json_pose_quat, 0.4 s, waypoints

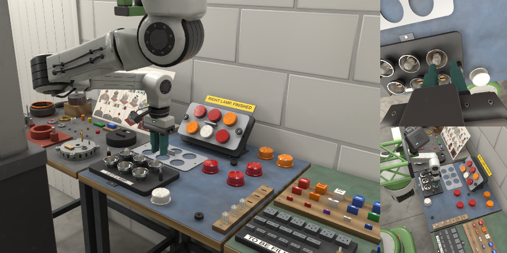R 572 268 106, 0 0 -100, 1 -100 0, 27. Base. Camera -261 -526 613, 73 59 -35, 63 -78 2
{"arm": {"position": [0.572, 0.268, 0.106], "rotation": [0.000, 1.000, 0.006, 0.001], "gripper": 0.027}, "base": [0.000, 0.000, 0.000]}

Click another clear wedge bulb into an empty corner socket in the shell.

{"arm": {"position": [0.572, 0.107, 0.099], "rotation": [0.001, 1.000, 0.006, 0.000], "gripper": 0.034}}
